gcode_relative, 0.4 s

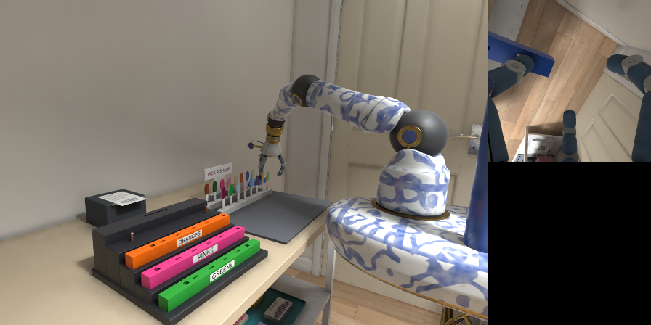R 637 -378 53, 23 -19 -95, -3 -98 19, 89, tips 0 -52 147, 46 27 147, -45 26 147. Base. Camera 28 758 325, 53 -83 -18, -84 -55 3

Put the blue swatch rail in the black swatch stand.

G91 G1 X-0.4 Y-4.3 Z-0.1 A0.0 B0.0 C0.0 S89.5
M100 (thumb) 0.0 -1.2 -0.1
